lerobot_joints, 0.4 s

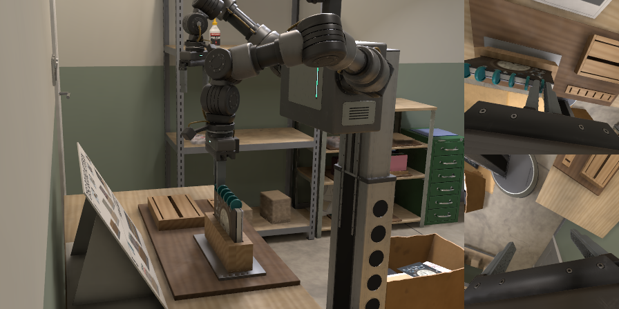R joints 137 32 -114 122 -72 35 -127, 431 -219 336, 0 0 -100, 82 57 0, 110. L joints 113 38 -124 93 -70 17 -44, 557 348 173, 0 0 -100, -10 -99 0, 11. Torso joints 779. Base. Camera 1042 1605 578, -37 -90 -24, -93 38 1
{"right_j1.pos": 136.8, "right_j2.pos": 31.5, "right_j3.pos": -113.5, "right_j4.pos": 121.8, "right_j5.pos": -71.6, "right_j6.pos": 34.6, "right_j7.pos": -127.3, "right_grip.pos": 100, "left_j1.pos": 113.4, "left_j2.pos": 38.3, "left_j3.pos": -124.2, "left_j4.pos": 93.1, "left_j5.pos": -69.9, "left_j6.pos": 17.4, "left_j7.pos": -43.6, "left_grip.pos": 10, "t1.pos": 778.7, "forward.pos": 0.0, "left.pos": 0.0, "turn_left.pos": 0.0}

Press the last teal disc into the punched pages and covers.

{"right_j1.pos": 136.8, "right_j2.pos": 31.5, "right_j3.pos": -113.5, "right_j4.pos": 121.8, "right_j5.pos": -71.6, "right_j6.pos": 34.5, "right_j7.pos": -127.2, "right_grip.pos": 100, "left_j1.pos": 113.9, "left_j2.pos": 38.3, "left_j3.pos": -124.1, "left_j4.pos": 93.1, "left_j5.pos": -70.3, "left_j6.pos": 17.7, "left_j7.pos": -43.7, "left_grip.pos": 13, "t1.pos": 778.8, "forward.pos": -0.1, "left.pos": 0.0, "turn_left.pos": 0.0}
